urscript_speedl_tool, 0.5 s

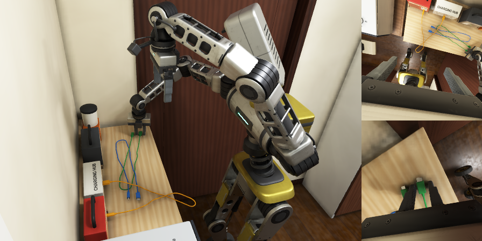R -167 912 1194, 0 98 17, 100 0 1, 29. L -36 408 755, 0 100 0, -30 0 95, 110. Base. Camera 1777, 3 57 82, 100 -5 0

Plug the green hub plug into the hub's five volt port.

speedl(in_tool([0.000, 0.000, 0.002, 0.00, 0.00, 0.00]), a=5) # right
rq_move(255) # right
speedl(in_tool([0.000, 0.000, 0.000, 0.00, 0.00, 0.00]), a=5) # left
rq_move(0) # left
set_base([0.000, 0.000, 0.000])
